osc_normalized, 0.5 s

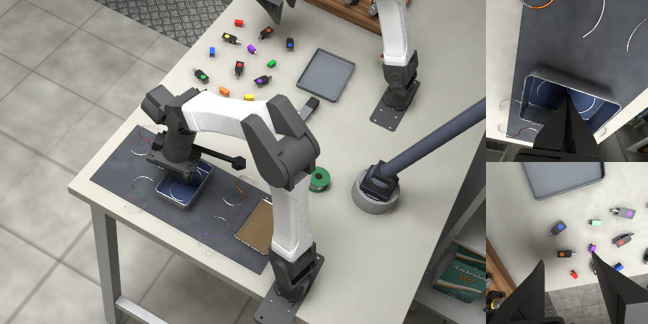R 398 -296 117, -2 2 -100, 2 100 2, 75. L 364 209 19, 13 3 -99, -20 98 0, 1. Camera -4 918 1231, 20 -55 -81, -87 -48 12

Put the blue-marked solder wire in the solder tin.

[0.000, 0.000, 0.000, 0.000, 0.000, 0.000, -1.00, -0.004, 0.001, -0.002, -0.008, 0.016, 0.001, 0.57]
